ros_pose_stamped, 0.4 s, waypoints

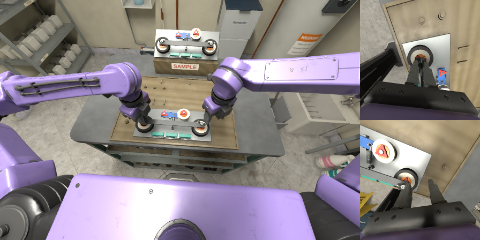R 378 -105 103, 0 0 -100, 51 -86 0, 43. L 356 169 95, 0 -1 -100, 92 -38 0, 13. Base. Head 4 61. Camera 115 4 545, 48 3 -88, 7 -100 0
right_pose: {position: {x: 0.3777, y: -0.1053, z: 0.1032}, orientation: {x: -0.964, y: -0.266, z: 0.001, w: 0.002}}
right_gripper: {position: 0.0428}
left_pose: {position: {x: 0.3557, y: 0.1686, z: 0.0951}, orientation: {x: 0.831, y: 0.557, z: -0.003, w: 0.001}}
left_gripper: {position: 0.0128}
base: {forward: 0.0000, left: 0.0000, turn_left: 0.000}
head: {pan: 0.071, tilt: 1.066}

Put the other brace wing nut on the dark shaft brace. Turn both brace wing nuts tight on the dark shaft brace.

right_pose: {position: {x: 0.3583, y: -0.0774, z: 0.1033}, orientation: {x: -0.926, y: -0.377, z: 0.003, w: 0.000}}
left_pose: {position: {x: 0.3517, y: 0.1737, z: 0.0919}, orientation: {x: 0.998, y: 0.059, z: -0.001, w: -0.001}}
left_gripper: {position: 0.0002}
